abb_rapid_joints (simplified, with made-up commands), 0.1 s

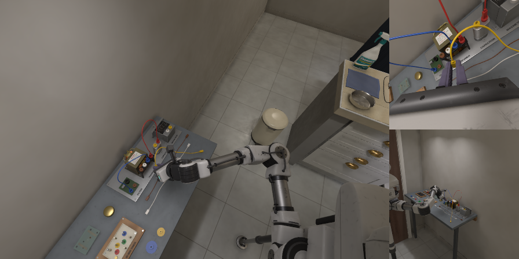R joints 77 94 -81 119 63 -70 77, 791 -148 141, 67 -11 -73, -40 -89 -24, 10. Torso joints 608. Base. Camera 575 115 960, 15 -53 -84, -92 -38 7
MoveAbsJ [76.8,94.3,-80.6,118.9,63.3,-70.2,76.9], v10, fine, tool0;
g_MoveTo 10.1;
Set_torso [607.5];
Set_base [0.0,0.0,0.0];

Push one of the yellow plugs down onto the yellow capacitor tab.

MoveAbsJ [80.8,93.1,-83.5,115.9,56.2,-58.2,63.4], v300, fine, tool0;
g_MoveTo 0.1;
Set_torso [605.3];
